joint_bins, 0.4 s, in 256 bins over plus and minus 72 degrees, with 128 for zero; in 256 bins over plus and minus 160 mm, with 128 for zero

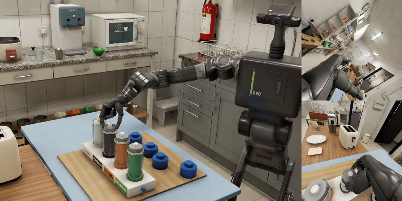R joints 51 64 -37 91 38 -78 91, 564 -504 1011, 39 16 -91, 39 -92 0, 28, tips 13 16 124, 14 74 125, 7 45 62, -10 43 56, -22 42 51. L joints 29 31 7 116 71 -47 74, 517 218 1237, 31 -94 16, -94 -33 -5, 96, tips 15 12 123, 21 -106 124, 4 -106 125, -13 -107 122, -28 -104 102. Torso joints 316. Base. Camera 1593 293 1610, -81 -47 -35, -52 85 4

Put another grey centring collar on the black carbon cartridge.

128 128 128 128 128 128 128 40 127 106 133 125 150 134 128 128 128 128 128 128 128 128 128 128 128 128 128 128 128 128 255 128 128 128 128 128 128 128 128 128 128 128 128 128 128 128 128 128 128 128
